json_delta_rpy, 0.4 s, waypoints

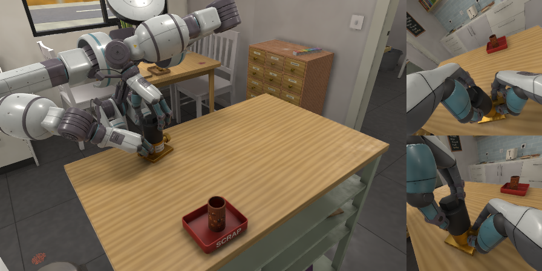R 572 -294 894, -20 62 -76, 95 31 0, 7, tips 25 39 152, 23 78 154, 9 56 79. L 563 -248 982, 0 0 -100, -93 -38 0, 61, tips 21 -18 153, 30 -100 155, 6 -98 155. Camera 1337 -715 1463, -63 58 -52, 69 72 -3

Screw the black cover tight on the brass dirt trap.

{"right": {"position": {"x": 0.5, "y": 0.5, "z": 0.3}, "rotation": {"roll": -0.1, "pitch": 0.2, "yaw": 0.0}, "grip": 0.00, "thumb": {"thumb_x": 5.3, "thumb_y": 30.3, "thumb_z": -12.1}, "index": {"index_x": 6.4, "index_y": -33.2, "index_z": -14.9}, "middle": {"middle_x": 0.0, "middle_y": -0.3, "middle_z": 0.0}}, "left": {"position": {"x": 0.9, "y": 0.6, "z": 0.7}, "rotation": {"roll": -0.7, "pitch": 0.0, "yaw": -48.7}, "grip": 0.37, "thumb": {"thumb_x": 4.1, "thumb_y": -40.3, "thumb_z": -10.0}, "index": {"index_x": -0.6, "index_y": 28.9, "index_z": -6.1}, "middle": {"middle_x": 0.0, "middle_y": 17.8, "middle_z": -4.2}}}
